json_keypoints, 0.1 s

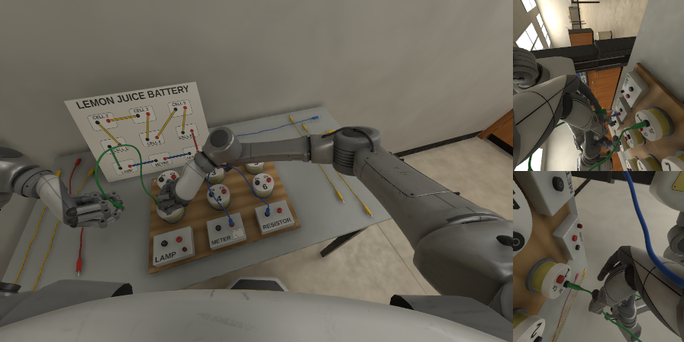R 368 280 147, 0 90 -44, -100 -1 0, 10, tips 17 32 122, 18 70 123, 7 46 77, -11 44 68. L 321 354 187, 40 -75 -53, 88 47 0, 0, tips 18 -42 122, 20 -63 123, 7 -49 68, -11 -46 60. Base. Camera 128 6 617, 59 2 -81, 4 -100 0
{"right": {"points": [368.9, 172.6, 200.2, 383.7, 280.3, 147.3, 353.3, 280.2, 147.2], "thumb": [16.6, 31.5, 122.0], "index": [17.9, 69.7, 123.2], "middle": [7.2, 46.4, 77.3], "ring": [-11.1, 44.2, 68.0]}, "left": {"points": [273.4, 444.0, 250.6, 329.8, 358.8, 186.9, 312.1, 349.5, 186.9], "thumb": [18.2, -41.6, 121.9], "index": [20.1, -63.2, 123.5], "middle": [6.8, -48.7, 67.6], "ring": [-11.2, -46.3, 59.9]}, "base": [0.0, 0.0, 0.000]}

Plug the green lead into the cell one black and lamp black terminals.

{"right": {"points": [380.2, 142.8, 244.9, 385.7, 248.0, 185.4, 355.5, 245.2, 185.4], "thumb": [17.0, 32.0, 122.0], "index": [17.9, 69.9, 122.6], "middle": [7.2, 46.5, 79.2], "ring": [-11.2, 43.6, 71.1]}, "left": {"points": [245.2, 406.3, 226.9, 302.8, 320.5, 165.1, 285.1, 311.0, 165.1], "thumb": [22.2, -52.6, 117.9], "index": [21.6, -50.3, 116.6], "middle": [6.9, -47.9, 68.2], "ring": [-11.1, -46.2, 60.2]}}
